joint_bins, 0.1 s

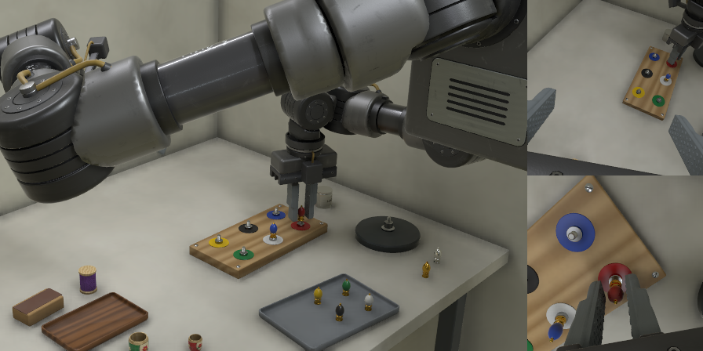R joints 25 -7 5 69 -68 -99 -88, 520 -149 46, 0 0 -100, -44 -90 0, 21. L joints 57 49 -60 94 -50 8 -133, 590 198 278, 28 -74 -61, -96 -27 -11, 110. Torso joints 881. Base. Camera -351 988 771, 59 -69 -42, -75 -66 3

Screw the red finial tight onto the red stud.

129 128 128 128 126 128 108 49 128 128 128 128 128 128 128 255 127 128 128 128
